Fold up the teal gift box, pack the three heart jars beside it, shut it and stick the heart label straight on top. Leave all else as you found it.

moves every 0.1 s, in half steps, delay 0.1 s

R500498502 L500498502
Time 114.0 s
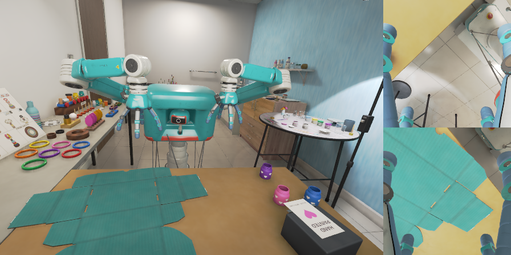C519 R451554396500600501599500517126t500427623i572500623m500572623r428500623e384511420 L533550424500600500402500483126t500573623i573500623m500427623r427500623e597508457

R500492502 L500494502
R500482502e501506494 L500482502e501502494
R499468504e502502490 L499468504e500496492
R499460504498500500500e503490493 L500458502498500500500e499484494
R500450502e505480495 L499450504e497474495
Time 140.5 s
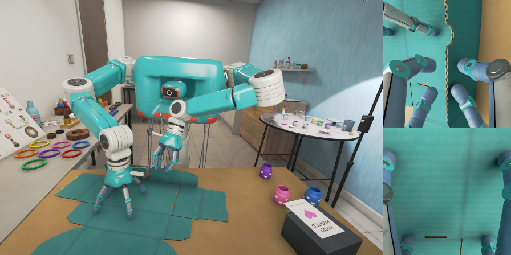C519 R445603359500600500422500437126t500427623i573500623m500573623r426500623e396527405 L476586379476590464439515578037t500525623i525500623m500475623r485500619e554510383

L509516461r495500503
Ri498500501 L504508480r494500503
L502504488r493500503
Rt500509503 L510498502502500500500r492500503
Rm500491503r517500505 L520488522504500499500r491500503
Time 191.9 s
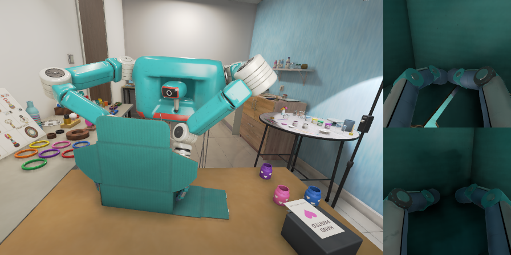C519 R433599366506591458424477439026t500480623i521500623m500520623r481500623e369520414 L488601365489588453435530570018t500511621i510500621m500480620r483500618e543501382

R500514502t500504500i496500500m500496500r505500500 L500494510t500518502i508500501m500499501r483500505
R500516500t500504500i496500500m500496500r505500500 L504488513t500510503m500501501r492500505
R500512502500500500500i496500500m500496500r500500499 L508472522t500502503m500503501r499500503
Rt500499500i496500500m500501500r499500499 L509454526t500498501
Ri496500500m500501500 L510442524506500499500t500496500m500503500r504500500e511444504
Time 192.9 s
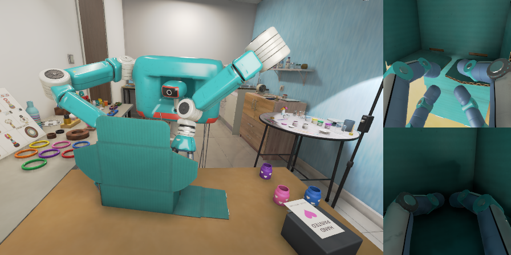C519 R433601366510590458424480438013t500488622i512500623m500515623r485500622e369521415 L492580373488595470436515575031t500524622i519500621m500480622r479500622e554480385

L592524479525512509500e589504513
L604538477524516511500i506500502
L608546478524516513500
L608548478522516512500
L604548477522516514500
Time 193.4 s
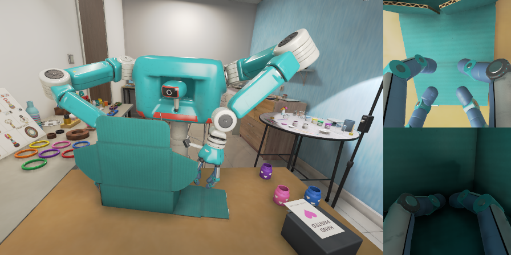C519 R433601366510590459424480438013t500488622i512500622m500514623r486500623e369521415 L517589368477597495445491583036t500525623i525500623m500475623r476500623e580487390

L592548479522514512500
L557546488519510508500
L517536495514506501500
L498520500
hold
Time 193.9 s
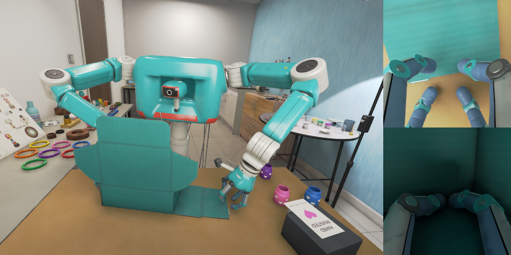C519 R433601366510590459424480438013t500488622i512500622m500514623r486500623e369521415 L533600364471595512453475584037t500525623i525500623m500475623r475500623e589501393

hold
R498516502 L493500503502506500500
R498520502 L485500505502510498500
L483500505502512498500
L483502505500512500500
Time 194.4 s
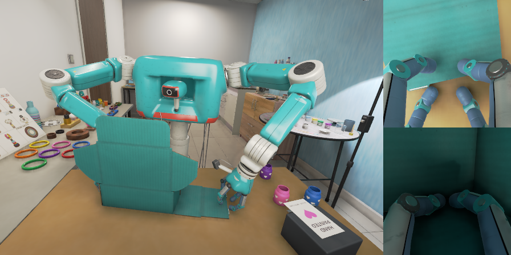C519 R433601366510590458424480438012t500488622i512500622m500514623r486500622e369521415 L531601365472595514456474586036t500525623i525500623m500475623r475500623e587502392

L489500506485508505500m500499501
L491498506469504512500
L491496506463504515500
L493494507463502515500m500502500
L489494504475490512500m500504500
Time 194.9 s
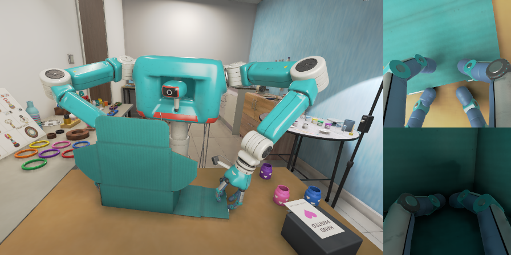C519 R433601366510591459424480438012t500488622i512500622m500514623r486500622e369521415 L531600366467594496461491592040t500525623i525500623m500471624r476500623e591496395

Re502514502 L486496501490476508500r498500500e513508508
L484496499497468506500m500506499r498500500e522528510
L484496497499466506500m500507498
L491490496499462508500m500507498r498500501
L497480495500460512500m500508498r499500501
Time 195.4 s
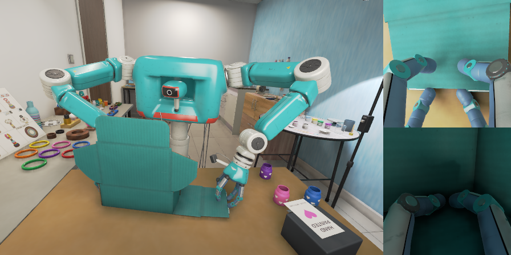C519 R433601366510591459424480438012t500488622i512500622m500514623r486500622e369521414 L529600367466592480440495580039t500525623i525500623m500472624r474500623e596501398

L491450496500472510500m500506498
L480416500499486506500m500500499r504500499
L461398501m500497500r505500499
L449398503r506500499e483442495
L435406502504502503500m500498501r506500499
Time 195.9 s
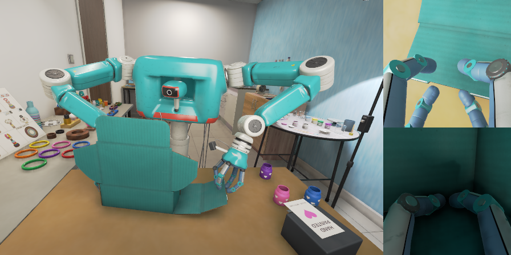C519 R433601366510590459424480438012t500488622i512500622m500514623r486500622e369521414 L525582366465590474427492568035t500525623i525500623m500476622r472500624e599492401

L422416504506506501500
L412430504508508501500
L404448504510508502500r504500499
L404472502518512501500r503500499
L408490501526516501500
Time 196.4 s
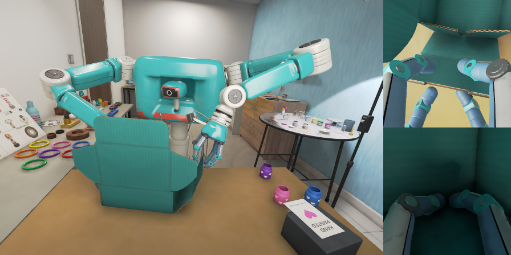C519 R433601366510590459424480438012t500488622i512500622m500514623r486500622e369521414 L502564368463591482432486572036t500525623i525500623m500475623r477500623e583485392

L412500502526516501500r501500500e424516463
L414506502522512504500r499500500e427524468
L418518503512508512500r499500500
L424536504506502522500
L438558503502500523500r499500500
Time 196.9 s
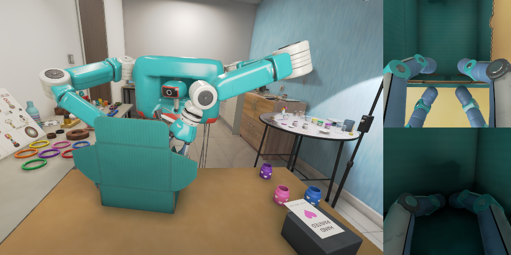C519 R433601366510590459424480438012t500488622i512500622m500514623r486500622e369521414 L479567369457590503441470575037t500525623i525500623m500475623r477500622e566493385

L455570502501500518500r498500501
L475552501500500512500
L490522500
L498504498
L500498498
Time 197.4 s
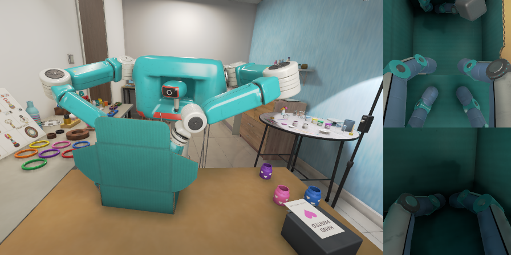C519 R433601366509591459424480438012t500488622i512500622m500514623r486500622e369521414 L471578370447585504445462575036t500525623i525500623m500475623r475500623e563503383

L506470499501500496500
L516436499500500490500m500499500r499500500
L542422496499500486500
L568428495499500484500e543432518
L593452493r499500500
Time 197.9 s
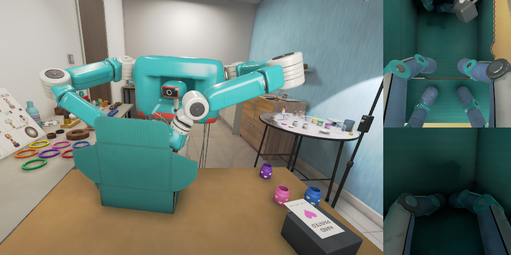C519 R433601366510591459424480438012t500488622i512500622m500514623r486500622e369521414 L478566369454589503442467575036t500525623i525500623m500475623r475500623e569491386

L609476492
L620492492
L618498492r501500500
L616510491501500504500
L609520492501500506500e579516556
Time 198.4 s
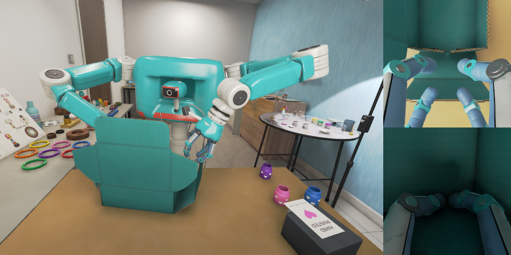C519 R433601366510591459424480438012t500488622i512500622m500514623r486500622e369521414 L507561367456590503441469575037t500525623i525500623m500475623r474500623e595490398

L572516493e548506538
L525506497
R498520502 L500500498500500500500
hold
L500502498t500504500i504500500m500497500r496500500
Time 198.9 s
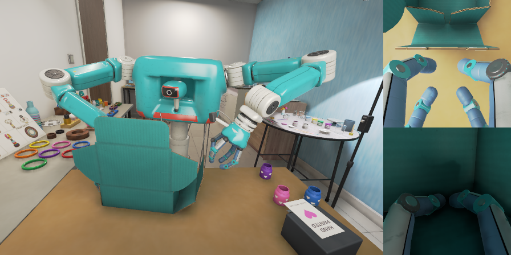C519 R433601366510591459424480438012t500488622i512500622m500514623r486500622e369521414 L520564366453588503442467575037t500525623i525500623m500475623r475500623e601491403

L507534497t500512500i512500500m500489500r488500500
L511570498502502500500i511500500r489500500
L496576499t500507500
L473560501
L442534503
